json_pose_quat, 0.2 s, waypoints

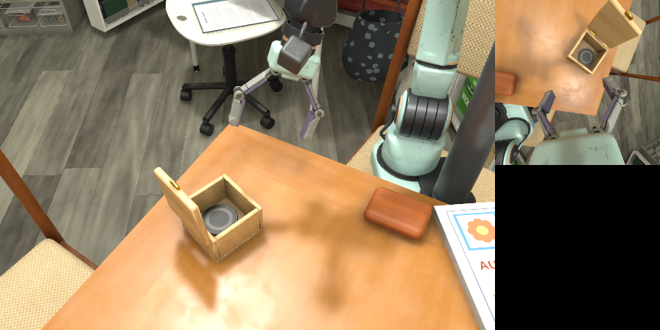R 254 158 874, 30 27 -92, 95 1 31, 80. Camera 262 569 1252, 4 -68 -73, -100 -1 -4
{"arm": {"position": [0.254, 0.158, 0.874], "rotation": [0.018, 0.674, 0.710, 0.204], "gripper": 0.080}}

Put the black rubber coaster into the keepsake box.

{"arm": {"position": [0.240, 0.145, 0.877], "rotation": [0.027, 0.672, 0.705, 0.224]}}
